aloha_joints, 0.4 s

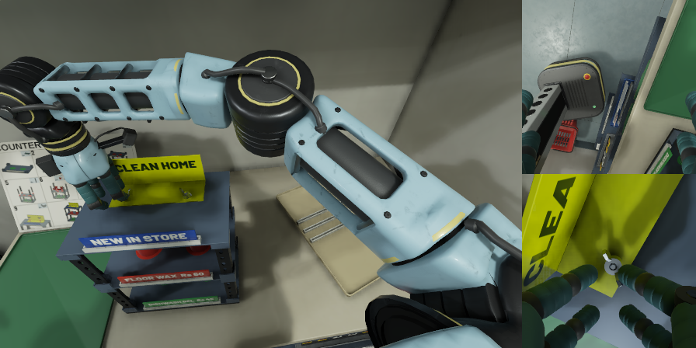R joints 108 -5 -105 54 -72 87 56, 545 43 1216, 9 -5 -99, -100 0 -9, 14, tips 19 -16 131, 19 15 131, -19 16 131, -19 -16 131. L joints 117 103 -117 124 -91 91 13, 333 402 1121, -1 -9 -100, 99 -17 0, 112, tips 19 66 131, 19 -66 131, -19 -66 131, -19 66 131. Torso joints 872. Base. Head -32 44. Camera 124 -40 1576, 61 -38 -70, -53 -85 0
[2.040, 1.806, -2.048, 2.172, -1.583, 1.592, 0.223, 1.00, 0.019, 0.066, 0.131, 0.019, -0.066, 0.131, -0.019, -0.066, 0.131, -0.019, 0.066, 0.131, 1.886, -0.083, -1.834, 0.944, -1.252, 1.516, 0.980, 0.13, 0.019, -0.016, 0.131, 0.019, 0.015, 0.131, -0.019, 0.016, 0.131, -0.019, -0.016, 0.131, 0.872, 0.000, 0.000, 0.000, -0.557, 0.770]

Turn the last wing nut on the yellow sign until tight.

[2.040, 1.806, -2.048, 2.173, -1.583, 1.593, 0.223, 1.00, 0.019, 0.066, 0.131, 0.019, -0.066, 0.131, -0.019, -0.067, 0.131, -0.019, 0.066, 0.131, 1.840, 0.008, -1.714, 1.019, -1.271, 1.588, -0.157, 0.14, 0.019, -0.016, 0.131, 0.019, 0.016, 0.131, -0.019, 0.016, 0.131, -0.019, -0.016, 0.131, 0.872, 0.000, 0.000, 0.000, -0.557, 0.770]
